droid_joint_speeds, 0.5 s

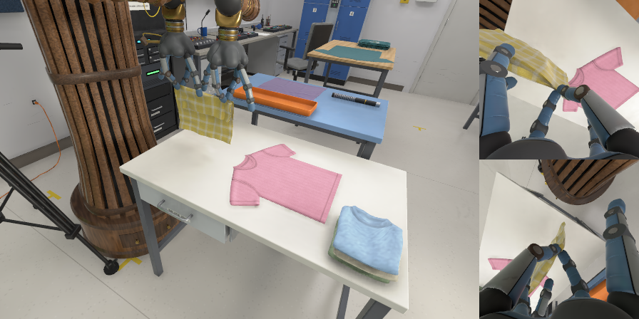R joints -1 66 -105 111 62 -86 17, 339 193 928, 0 0 -100, -16 99 0, 0, tips 0 -9 179, 124 0 174, 0 10 179, -116 0 177. L joints 70 56 -104 119 54 -96 -30, 530 273 929, 0 0 -100, -16 99 0, 0, tips 0 8 179, 116 0 177, 0 -10 181, -116 0 177. Torso joints 478. Base. Camera 1191 -205 1231, -63 53 -57, 61 79 6

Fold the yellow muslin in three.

[0.00, 0.00, 0.00, 0.00, 0.00, 0.00, 0.00, 1.00, 0.000, 0.000, 0.000, 0.000, 0.000, 0.000, 0.000, 0.000, 0.000, 0.000, 0.000, 0.000, 0.00, 0.00, 0.00, 0.00, 0.00, 0.00, 0.00, 1.00, 0.000, 0.000, 0.000, 0.000, 0.000, 0.000, 0.000, 0.000, 0.000, 0.000, 0.000, 0.000, 0.000, 0.000, 0.000, 0.000]
